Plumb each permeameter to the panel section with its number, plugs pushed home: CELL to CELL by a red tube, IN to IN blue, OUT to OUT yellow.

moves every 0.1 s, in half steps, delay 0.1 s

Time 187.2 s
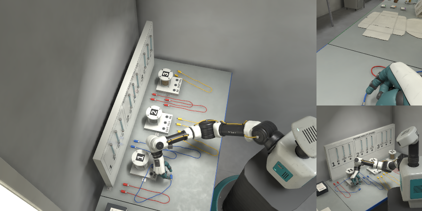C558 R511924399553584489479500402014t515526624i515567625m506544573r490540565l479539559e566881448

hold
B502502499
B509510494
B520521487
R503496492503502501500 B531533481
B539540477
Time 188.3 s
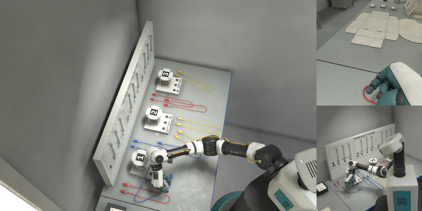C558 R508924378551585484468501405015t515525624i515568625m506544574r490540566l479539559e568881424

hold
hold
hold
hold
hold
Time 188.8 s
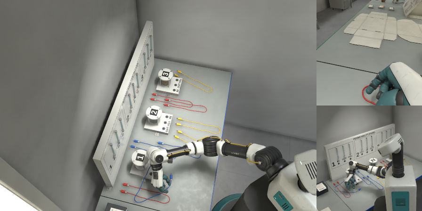C558 R508925379551584483467500405015t515525624i515568625m506544574r490540566l479539559e568880421

hold
hold
hold
Rt500501500
R504492500507502501500t501505499i501496499
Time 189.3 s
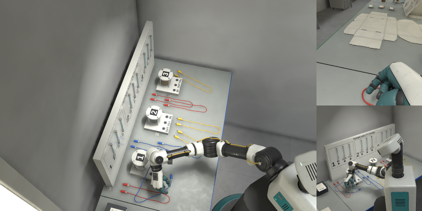C558 R508924377551585483467500405015t515525624i515568625m506544574r490540566l479539559e568881420

R505488502517504503500t501513497i502488497m500500497r500501498l500500498
R506480504533510504500t501505499i501495499m500500499r500501500l501500500
R510476506546514507500t501512497i501489497m500500498r500500498l500500498
R511476508552516511500t499493502i498507502m500500502r500500501l500500501
R511480508554518516500l500500501
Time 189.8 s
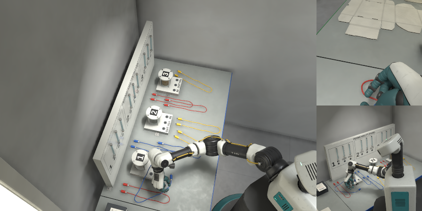C558 R508922379547588499461521410000t516537622i516557623m507544572r490541565l479539558e570881423

R511484508553520519500r500500502
R511484508552520521500i500503501
R511488510550520525500
R511490510544520528500
R511494510541520529500
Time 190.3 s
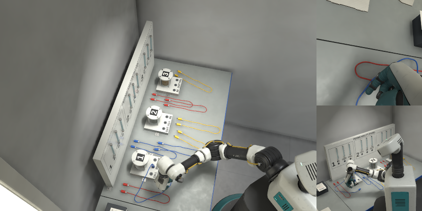C558 R510919383535589531441546433012t515528624i515566626m507544574r490540566l479539560e574887419

R511496510538518528500
R511498508534516528500
R509500509532516529500
R509502509531516532500
R510506511529518533500
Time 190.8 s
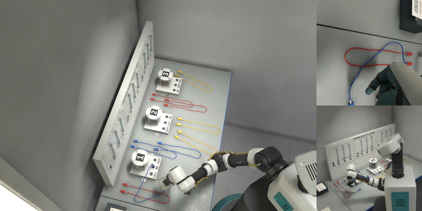C558 R511918386520584551422545457012t515527624i515566626m507544574r490540566l479539560e581899407

R511506510528518535500
R510508511529518537500
R510510511531518541500
R511514513530518543500
R512518512528518544500
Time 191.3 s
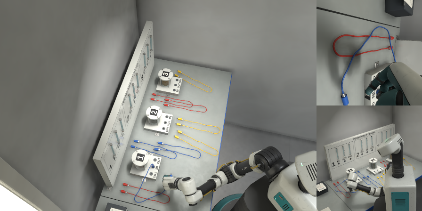C558 R513921389505574567406526479012t515527625i515566626m507544574r490540566l479539560e595909394

R511518513525516543500
R509516509521512534500
R505510506516508523500
R504504503509504514500
hold
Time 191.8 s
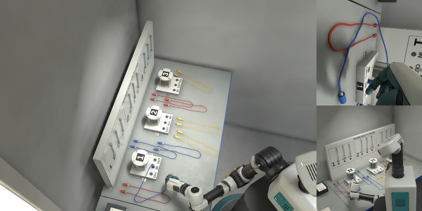C558 R514924392494561579400501491012t515527625i515566626m507544574r490540566l479539560e609913389

hold
hold
R502504504502498499500
R502514508502496499500
R501530515504492500500
R501540520504490500500
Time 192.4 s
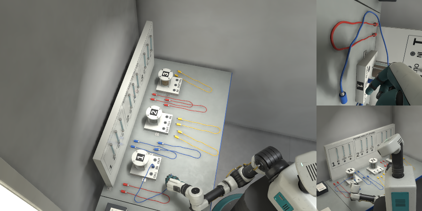C558 R514926393492560580400500490012t515527625i515566626m507544574r490540566l479539560e610913390

R501544520504490500500
R500540513504492500500
R501534506
R501528502
R502518499
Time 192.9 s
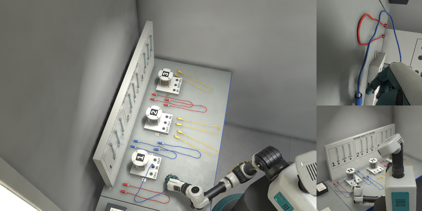C558 R513936397487557581401501484012t515527625i515566626m507544574r490540566l479539560e614913396

R502512499
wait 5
R501500497i500501500
hold
hold
hold
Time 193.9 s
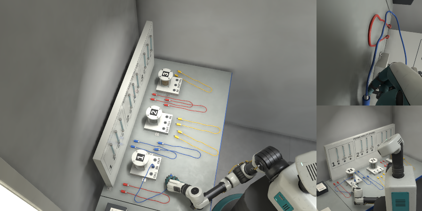C558 R513939396487557581401500484012t514527624i515566625m507544574r490540566l479539560e615913396

Rt500506500i500495500
Rt501506500
Ri501494500
Rt501505500i501493500
Rt500505500i501492500
Rt500505500i501492499
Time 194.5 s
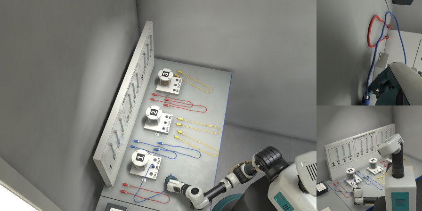C558 R513939396487557581401500484004t515534625i515562627m507544574r490540566l479539560e614913395

Rt501505498i502491497
Rt502516494i503481493m500500497r500500497l500500498
R503500501t503526488i505472487l501500497
Rt504529487i506471486m500500497r500500497
Ri506470486m500500497r500500497l501501497
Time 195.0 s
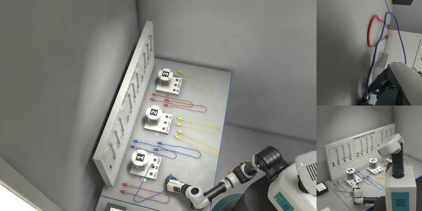C558 R513939396487557581401500484001t515536624i516560626m507544572r490540564l479539557e614913396

Rm500500497r500500497
Rm500500497r500500497l500500498
Rm500500497r500500497l500500498
hold
Rm500500497r500501497l500501498
hold
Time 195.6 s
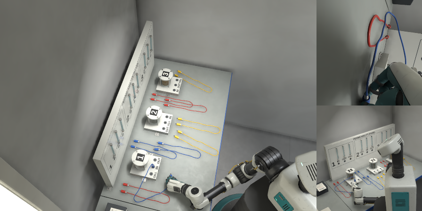C558 R513939396487557581401500484001t515536624i516559626m507544567r490540559l479540553e614913396

Rm500500497l500501498
R502494499m500500497r499501499
R502484499
R500464500499498498500
R499442498500496496500t502520492i504477490m500501499r500501499l500501499
R495420498503488488500t502512496i503485495
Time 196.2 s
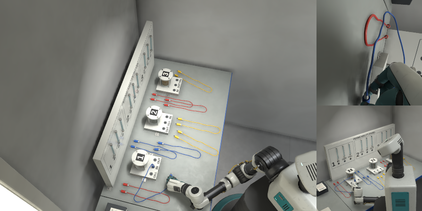C558 R513936396487558581401501483001t515536624i516559626m507544563r490542557l478541551e614913396

R487406500506478480500r500501499
R474398501508466472500i498485494
R464396504509458467500t505513496
R455398504508452465500t504515495i501484494
R448406507509450467500t504519493i502482493
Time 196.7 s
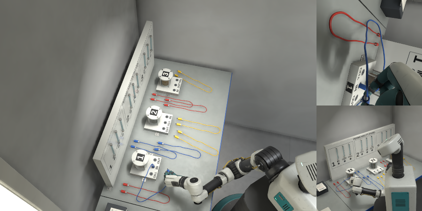C558 R509916397480557580409519464002t514535624i517559626m507545562r490543556l478542550e603910402

R442420508508450472500t503522492i503480492
R434430510507448477500t503524490i504477490
R426440511505446482500t504527489i505475489
R417448516504444485500t505529487i505472487
R408460517502442490500
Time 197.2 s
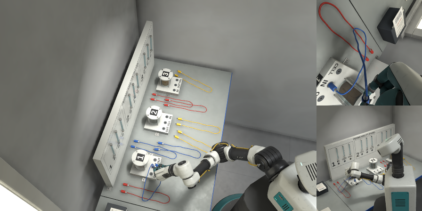C558 R493897399461558571438540433002t515535624i518559626m507545562r490543556l478542550e582892421

R399472520500442496500
R397484521500444500500
R398494523498450505500
R406504521498456510500
R412512520499464512500
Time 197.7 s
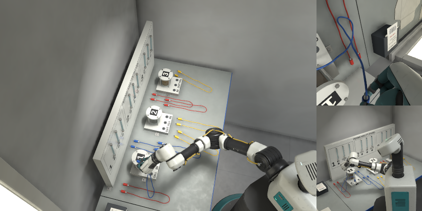C558 R468892403436559549475544414001t516535624i516559626m507545562r490543556l478542550e572876431

R420516518498472510500
R426514518499482507500
R440508513498490505500
R458504509
R478500504
